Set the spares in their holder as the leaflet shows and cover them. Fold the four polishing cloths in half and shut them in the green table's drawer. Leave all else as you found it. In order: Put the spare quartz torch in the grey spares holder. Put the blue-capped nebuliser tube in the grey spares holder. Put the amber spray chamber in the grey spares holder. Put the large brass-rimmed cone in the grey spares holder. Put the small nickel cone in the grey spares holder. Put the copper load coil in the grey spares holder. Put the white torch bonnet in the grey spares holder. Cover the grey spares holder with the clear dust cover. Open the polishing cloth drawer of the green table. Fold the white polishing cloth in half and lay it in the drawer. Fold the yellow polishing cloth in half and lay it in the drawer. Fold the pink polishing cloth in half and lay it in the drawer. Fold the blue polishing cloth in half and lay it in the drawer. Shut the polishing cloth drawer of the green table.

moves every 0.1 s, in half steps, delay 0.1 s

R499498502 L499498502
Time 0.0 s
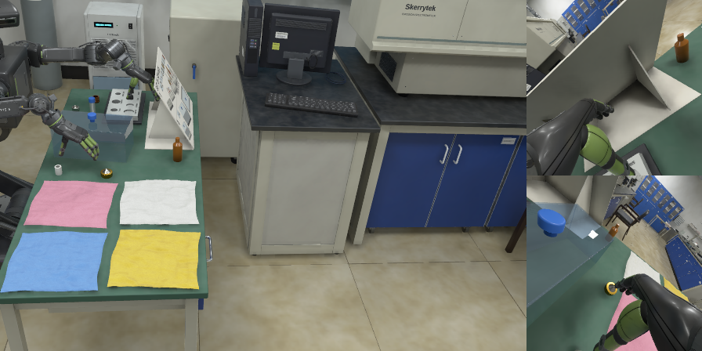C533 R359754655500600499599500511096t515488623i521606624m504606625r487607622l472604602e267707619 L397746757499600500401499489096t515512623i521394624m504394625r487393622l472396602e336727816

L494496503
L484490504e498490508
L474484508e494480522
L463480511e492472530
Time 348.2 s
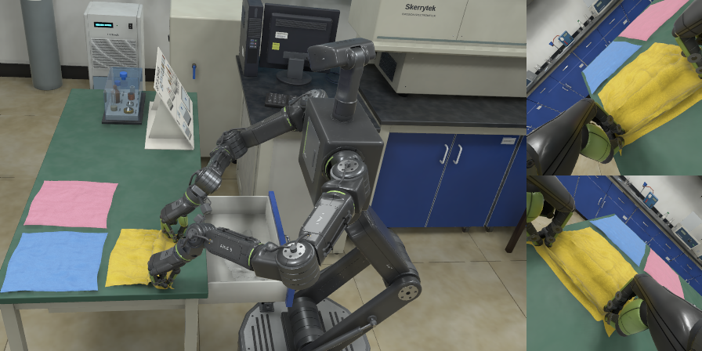C533 R454771573500600500402500479000t515534624i525544624m506545624r490540559l479540554e494733653 L454773523501600500600499496000t517466623i525454624m505459622r490460560l479460554e538706478

R498500503 L502500501l500499498
R498494503r500501499l500501499 L501494498t502475490i496513494
R500484504l500501499 L501484498r499499499l500499499
R500474504i494490495r499501499 L502472501
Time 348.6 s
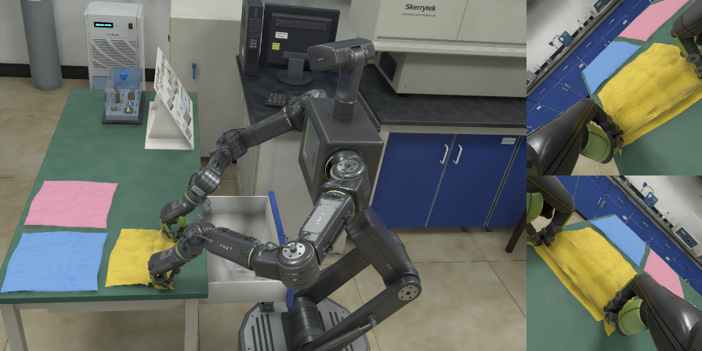C533 R453771573500600500402500479000t515534624i525544624m506545624r490541557l478541552e494733653 L454773523501600500600499496000t516466623i523453624m505460621r490459557l478459551e538705478

R502466504r499501499 L502464501r500498499
R502462504 L502458501
R501458503 L503458502r500499499
R502458501r500501500 L502458501
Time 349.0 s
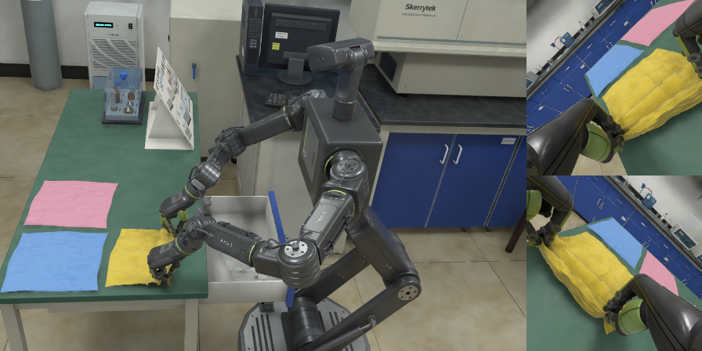C533 R453764573500600500402500479000t516535624i525545624m506545624r490542556l478542551e492731653 L454767523501600500600499496000t518466623i525454624m505460622r490457556l478458551e539703477

R502460501 L503458502
R502458504 L505458503
R504458505500498500500 L507458504
R505460507 L509458508
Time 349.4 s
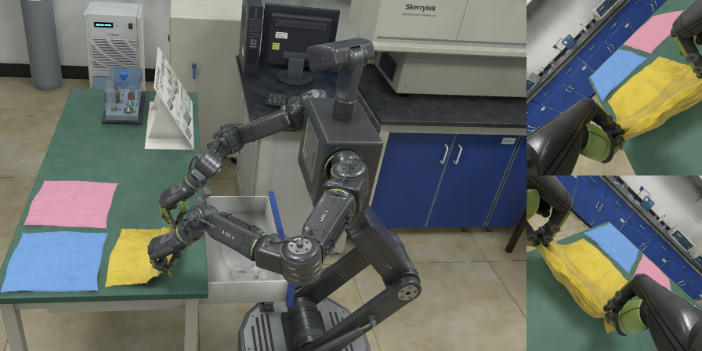C533 R453756573500600500402500479000t516535624i525545624m506545624r490543556l478542551e490727652 L455758523501600500600499496000t518466623i525454624m505460622r490457556l478458551e540700476

R504460509499498502500e489478503 L511460509499498502500
R504458509 L511462509
R506460510500498500500 L513460510500498500500
R506460510500496500500 L514460508500498500500e505480496
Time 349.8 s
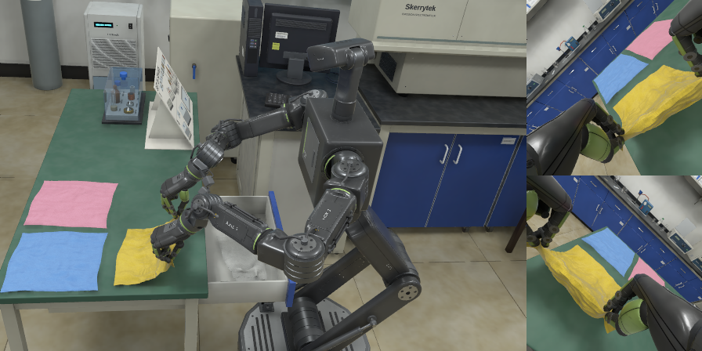C533 R454747574499600500403499478000t515535624i525545624m506545624r490543556l478542551e488723653 L457750524500600500600500497000t518466623i525454624m505460622r490457556l478458551e541697475

R507460508e490474506 L514460508500498500500
R504458509e486462508 L511460509500498500500
R504460509500498500500e484454512 L510460511
R506460510e486454513 L510460511
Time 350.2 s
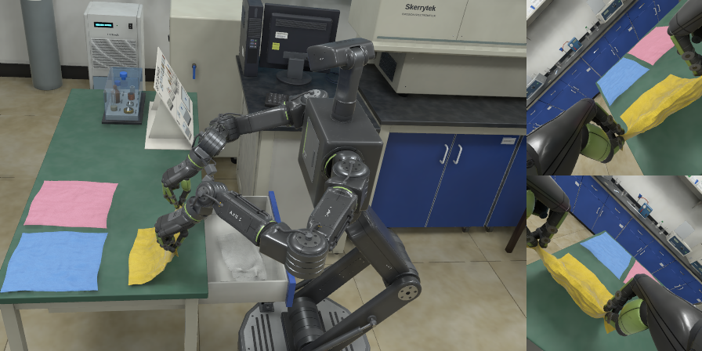C533 R455739576499600500403499476000t515535624i525545624m506545624r490543556l478542551e486717654 L459741526500600500600500499000t518466623i525454624m505460622r490457556l478458551e541694475

R505460512e487452514 L510460511500498500500
R505460512e488448516 L510460511
R505460512501498498500e491456511 L511460513
R504460514e495472509 L509460512
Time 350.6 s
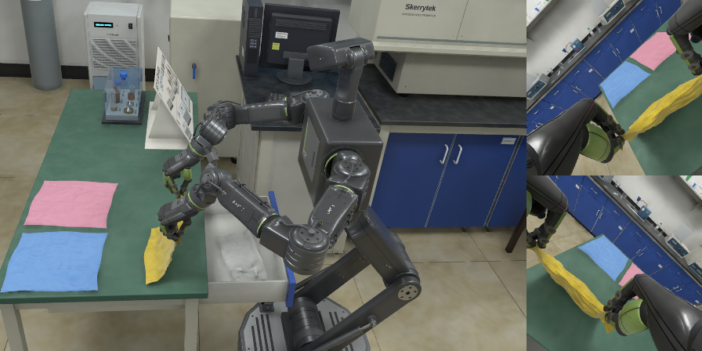C533 R456731578499600500403499475000t515535624i525545624m506545624r490543556l478542551e483706657 L461733528500600500600500500000t518466623i525454624m505460622r490457556l478458551e541691475

R504460514e497480505 L509460512500498500500
R505460512e498482508 L511462513
R505462512498498499500 L511464513
R505466512 L507466511
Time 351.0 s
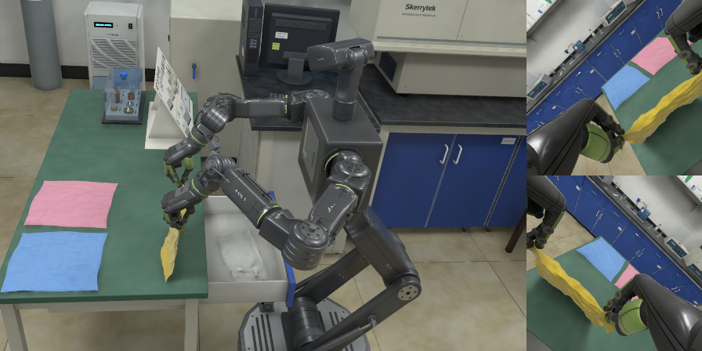C533 R457722580500600500403500474000t515535624i525545624m506545624r490543556l478542551e482701659 L463725530500600500600500501000t518466623i525454624m505460622r490457556l478458551e540688476

R503474511 L506472510
R502480508 L505480507
R503486506 L503486506
hold
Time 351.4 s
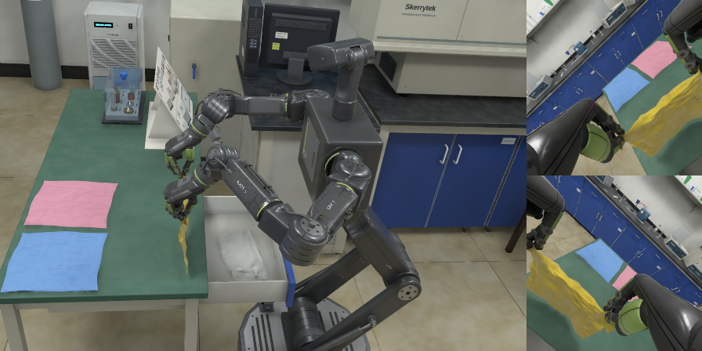C533 R457717582500600500404500473000t515535624i525545624m506545624r490543556l478542551e482698660 L464719532500600500600500501000t518466623i525454624m505460622r490457556l478458551e539686476

hold
hold
hold
R501498503
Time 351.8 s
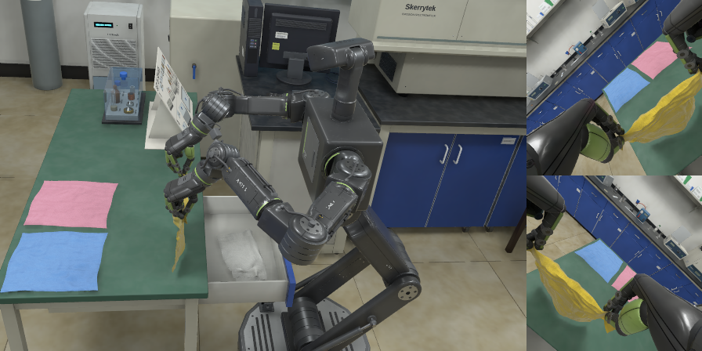C533 R457716582500600500404500473000t515535624i525545624m506545624r490543556l478542551e482698660 L464719532500600500600500501000t518466623i525454624m505460622r490457556l478458551e539685476

hold
hold
hold
hold
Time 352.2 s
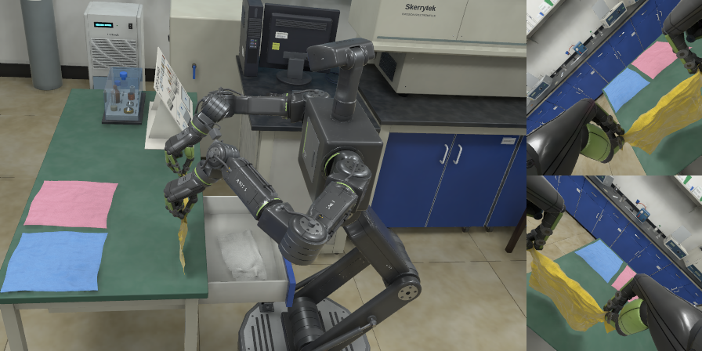C533 R457716582500600500404500473000t515535624i525545624m506545624r490543556l478542551e482698660 L464719532500600500600500501000t518466623i525454624m505460622r490457556l478458551e539685476

hold
hold
hold
hold
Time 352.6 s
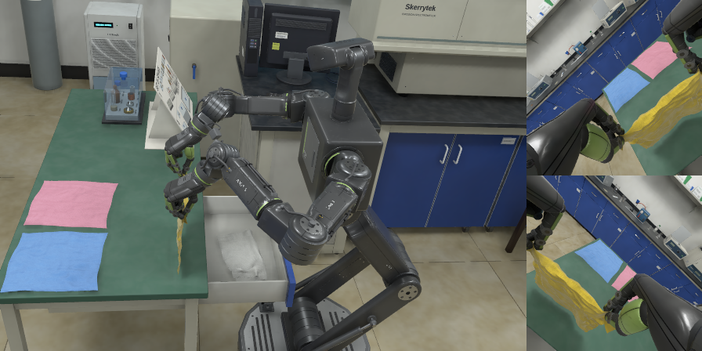C533 R457716582500600500404500473000t515535624i525545624m506545624r490543556l478542551e482698660 L464719532500600500600500501000t518466623i525454624m505460622r490457556l478458551e539685476

hold
hold
hold
hold
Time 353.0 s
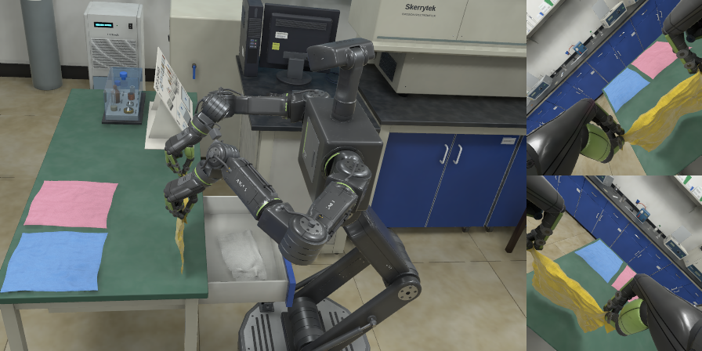C533 R457716582500600500404500473000t515535624i525545624m506545624r490543556l478542551e482698660 L464719532500600500600500501000t518466623i525454624m505460622r490457556l478458551e539685476

hold
hold
hold
hold
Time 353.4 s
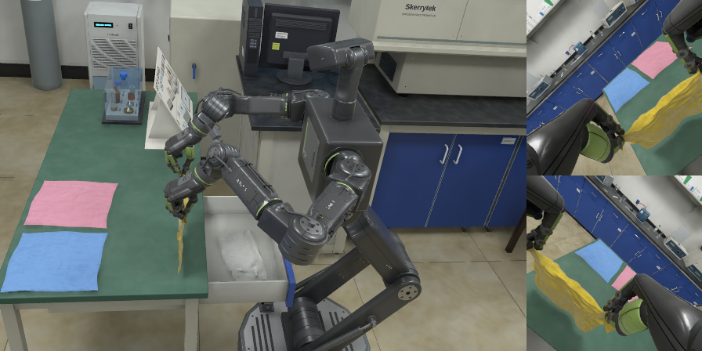C533 R457716582500600500404500473000t515535624i525545624m506545624r490543556l478542551e482698660 L464719532500600500600500501000t518466623i525454624m505460622r490457556l478458551e539685476

hold
hold
hold
hold
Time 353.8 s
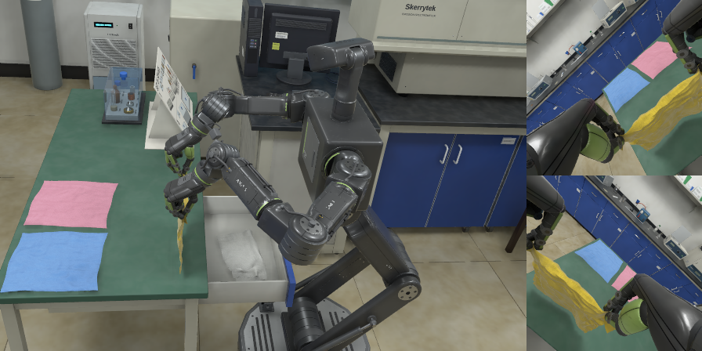C533 R457716582500600500404500473000t515535624i525545624m506545624r490543556l478542551e482698660 L464719532500600500600500501000t518466623i525454624m505460622r490457556l478458551e539685476

hold
hold
hold
hold
hold
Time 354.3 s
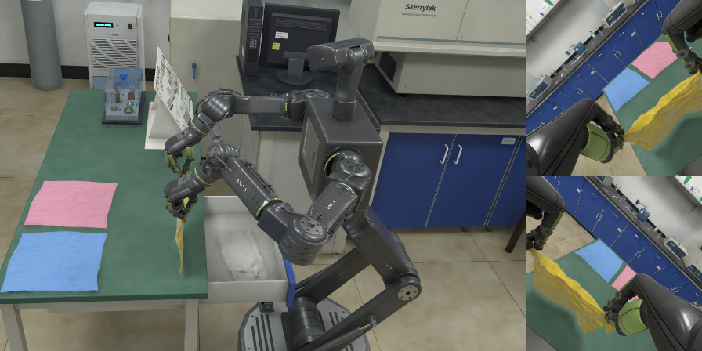C533 R457716582500600500404500473000t515535624i525545624m506545624r490543556l478542551e482698660 L464719532500600500600500501000t518466623i525454624m505460622r490457556l478458551e539685476

hold
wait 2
B494500500
B481500500
B465500500
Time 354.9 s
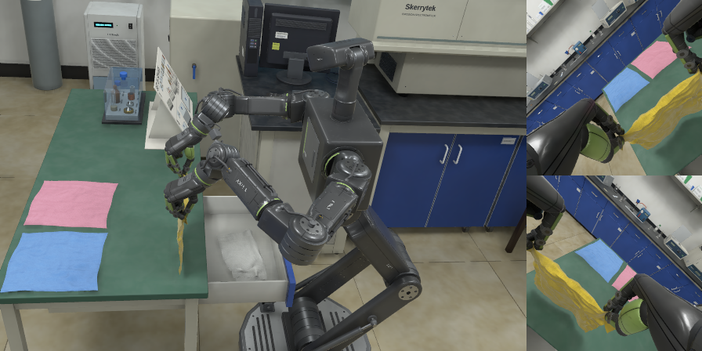C533 R458717582501600500404501473000t515535624i525545624m506545624r490543556l478542551e483698660 L464719533501600500600499501000t518466623i525454624m505460622r490457556l478458551e540685477

L517490503499498502500 B453500500
B447501500
L505496503 B449501500
R493502500500500500500 B456500500
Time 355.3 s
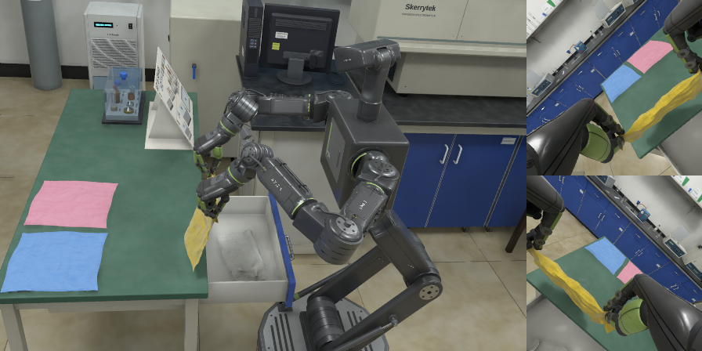C533 R481715585500600500404500473000t515535624i525545624m506545624r490543556l478542551e501698662 L488718535500600500600500502000t518466623i525454624m505460622r490457556l478458551e558685478

B469500500
B486500500
hold
R490504501
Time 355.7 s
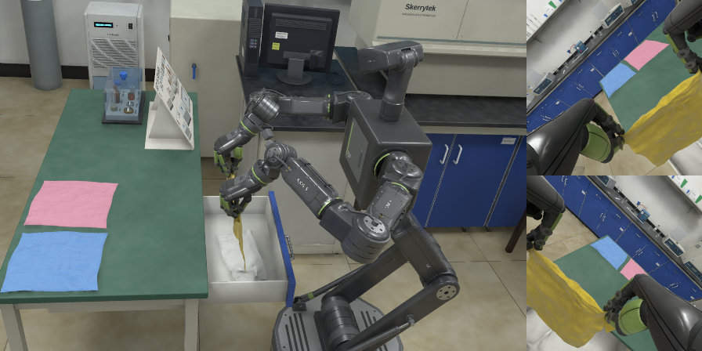C533 R492715586499600500404499473000t515535624i525545624m506545624r490543556l478542551e515698664 L498718537500600500600500502000t518466623i525454624m505460622r490457556l478458551e572685481

hold
hold
hold
hold
